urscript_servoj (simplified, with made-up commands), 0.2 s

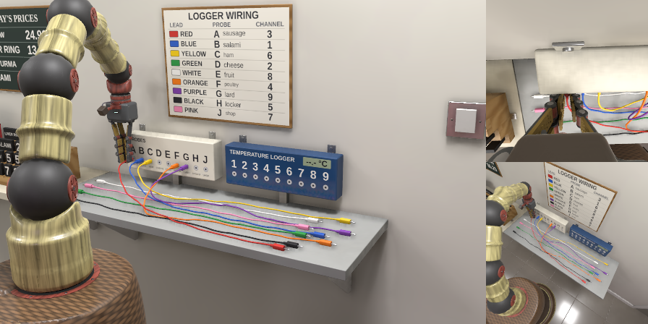R joints -28 26 20 72 0 60 29, 629 324 97, 1 0 -100, -1 -100 0, 11. Torso joints 146. Base. Camera -637 -837 549, 83 48 -28, 49 -87 -3
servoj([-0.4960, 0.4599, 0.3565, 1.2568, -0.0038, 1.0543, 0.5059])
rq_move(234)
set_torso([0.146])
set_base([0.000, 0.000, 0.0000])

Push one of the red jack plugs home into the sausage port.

servoj([-0.4957, 0.4626, 0.3555, 1.2529, -0.0063, 1.0495, 0.5058])
rq_move(255)
set_base([0.000, 0.000, -0.0002])
